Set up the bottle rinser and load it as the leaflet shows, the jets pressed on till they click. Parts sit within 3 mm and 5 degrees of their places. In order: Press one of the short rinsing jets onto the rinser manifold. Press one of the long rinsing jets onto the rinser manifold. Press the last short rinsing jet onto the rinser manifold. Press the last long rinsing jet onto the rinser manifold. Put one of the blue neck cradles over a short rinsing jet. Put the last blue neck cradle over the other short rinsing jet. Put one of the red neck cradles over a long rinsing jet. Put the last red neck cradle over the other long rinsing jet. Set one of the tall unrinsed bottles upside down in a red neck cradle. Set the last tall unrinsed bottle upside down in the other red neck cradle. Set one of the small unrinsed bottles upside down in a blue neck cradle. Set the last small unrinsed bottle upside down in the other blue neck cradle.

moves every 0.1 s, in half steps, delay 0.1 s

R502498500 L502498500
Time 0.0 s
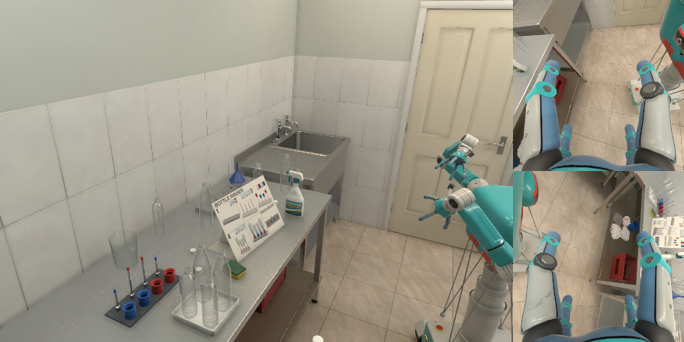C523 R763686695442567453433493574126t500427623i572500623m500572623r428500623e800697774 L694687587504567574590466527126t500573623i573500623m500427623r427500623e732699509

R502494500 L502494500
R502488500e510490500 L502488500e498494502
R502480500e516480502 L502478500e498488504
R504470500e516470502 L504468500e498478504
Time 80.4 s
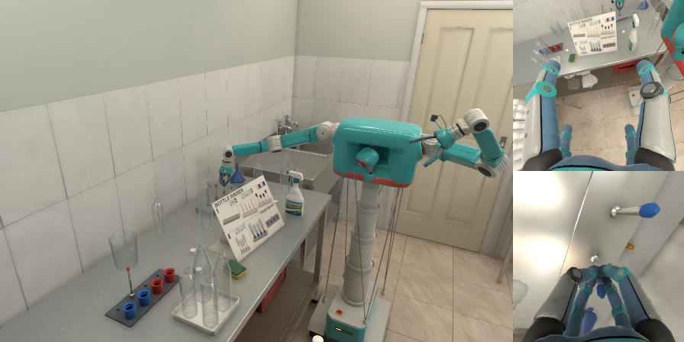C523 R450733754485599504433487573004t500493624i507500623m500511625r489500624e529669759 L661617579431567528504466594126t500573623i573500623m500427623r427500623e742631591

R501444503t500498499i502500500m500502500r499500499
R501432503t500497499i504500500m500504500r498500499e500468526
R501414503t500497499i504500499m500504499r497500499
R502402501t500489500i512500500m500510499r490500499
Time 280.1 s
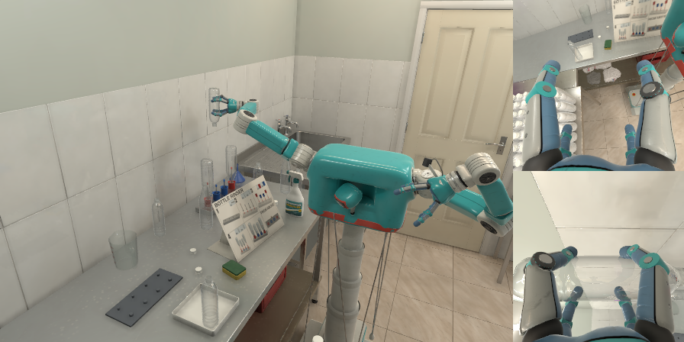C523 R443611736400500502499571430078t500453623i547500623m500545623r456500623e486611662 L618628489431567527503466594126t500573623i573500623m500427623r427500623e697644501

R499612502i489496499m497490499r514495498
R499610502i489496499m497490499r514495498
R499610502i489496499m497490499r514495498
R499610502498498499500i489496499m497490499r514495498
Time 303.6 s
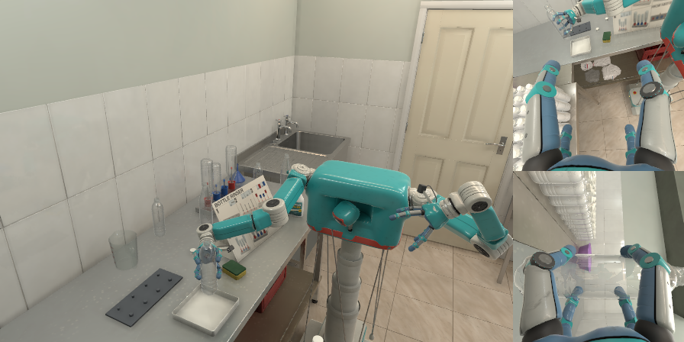C523 R457699502512502401430429490081t500451623i548500623m500545623r456500623e521677566 L618649489431567527503466594126t500573623i573500623m500427623r427500623e697666501

R501442503
R499470502
hold
hold
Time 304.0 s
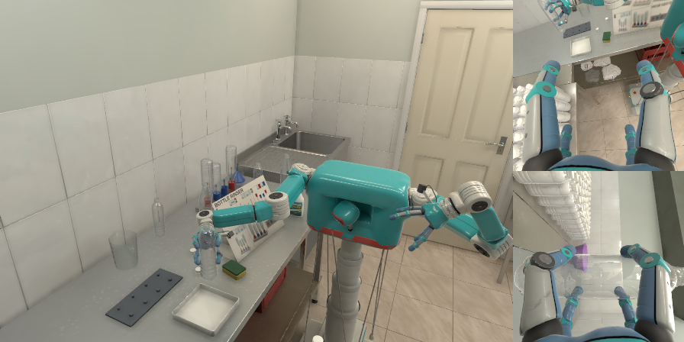C523 R457683502512502401430430490081t500451623i548500623m500545623r456500623e522670565 L618649489431567527503466594126t500573623i573500623m500427623r427500623e697666501

hold
R501474503
R501448503
R501416503
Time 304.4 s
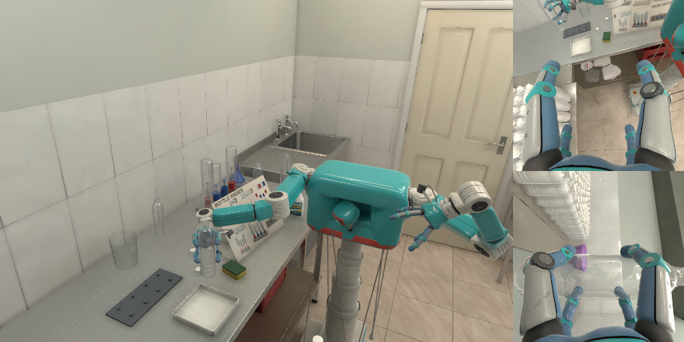C523 R457680502512501401430430490081t500451623i548500623m500545623r456500623e522669565 L617649489431567527503466594126t500573623i573500623m500427623r427500623e697666501

R501400503e505444502
R501404503
R502422501
R501454503
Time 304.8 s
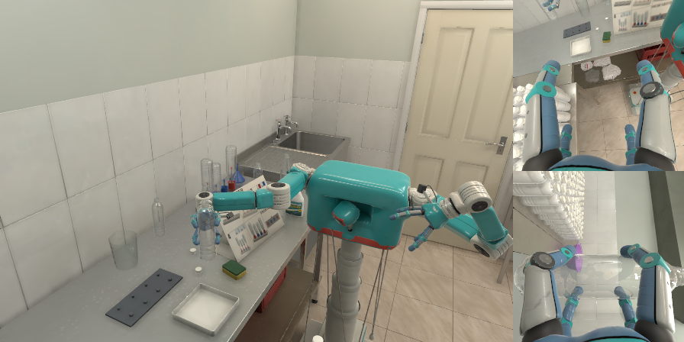C523 R457661502512501401430430490081t500451623i548500623m500545623r456500623e523659565 L618649489431567527503466594126t500573623i573500623m500427623r427500623e697666501

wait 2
Rm501489499
Rm501489499
Rm501489499
Rm501489499
Rm501489499
Rm502489499
Rm502489499
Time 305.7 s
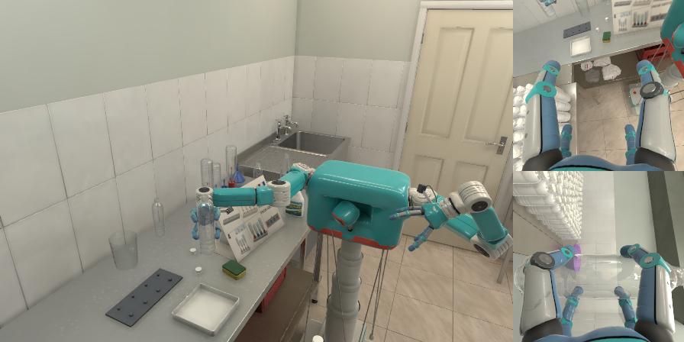C523 R457658502512501401430430490081t500451623i548500623m500545623r456500623e523657566 L618649489431567527503466594126t500573623i573500623m500427623r427500623e697666501

Rm502489499
Rm502489499
Rm502489499 B498500500
Rm502489499 B491500499
R503496503m502489499 B481500499
Rm502489499 B471499503
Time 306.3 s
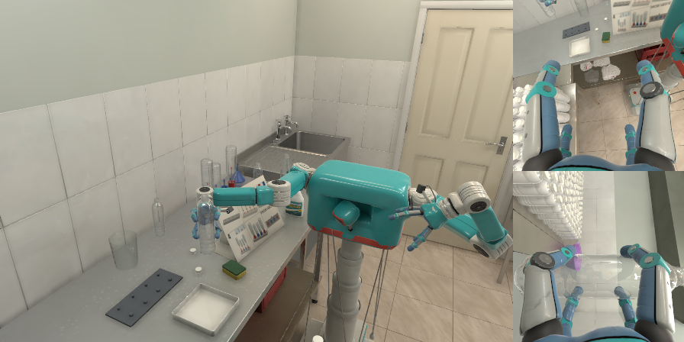C523 R457659505511502401429430491081t500451623i548500623m500545623r456500623e524657568 L617649491431567528504465594126t500573623i573500623m500427623r427500623e697666502

Rm502489499 B462499507
Rm502489499 B453498506
Rm502489499 B445498506
Rm502489499 B439498504
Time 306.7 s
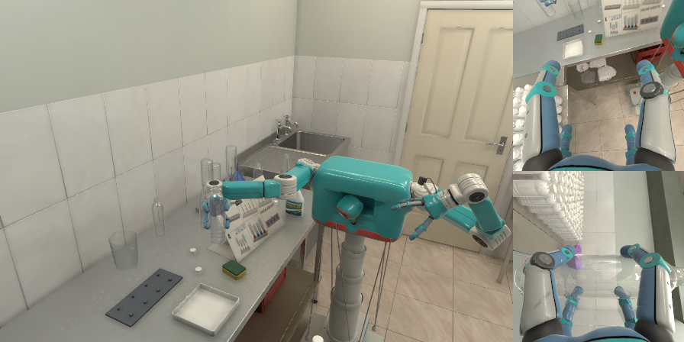C523 R466658521511501401429430491081t500451623i548500623m500545623r456500623e531657582 L626649507431567528504465594126t500573623i573500623m500427623r427500623e704666515

Rm502489499 B434498502
Rm502489499 B432498501
Rm502489499 B432498500
Rm502489499 B432498499
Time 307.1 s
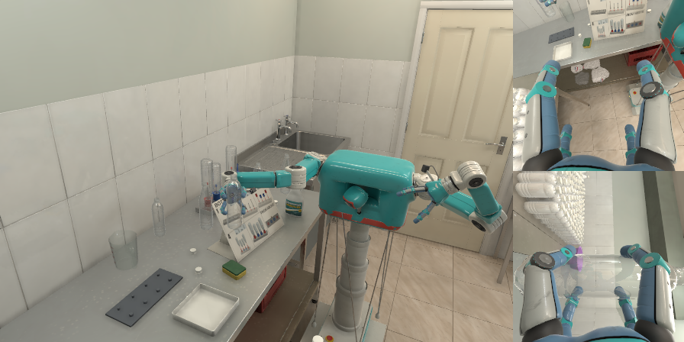C523 R479658546512501401430430491081t500451623i548500623m500545623r456500623e543657606 L639649533431567527504466594126t500573623i573500623m500427623r427500623e717666540

Rm502489499 B433499498
Rm502489499 B437499497
Rm502489499 B443499497
Rm502489499 B450499496
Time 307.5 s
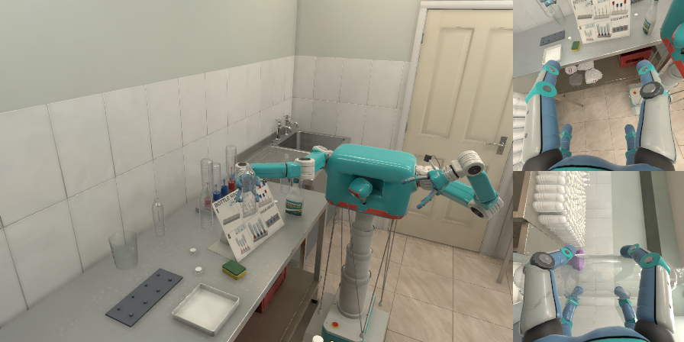C523 R492657570512501401430430491081t500451623i548500623m500545623r456500623e556657631 L652649558431567527504466594126t500573623i573500623m500427623r427500623e730666565

Rm502489499 B458499496
R500498500m503489499 B467499496
Rm503489499 B477499496
Rm503489499 B487499496
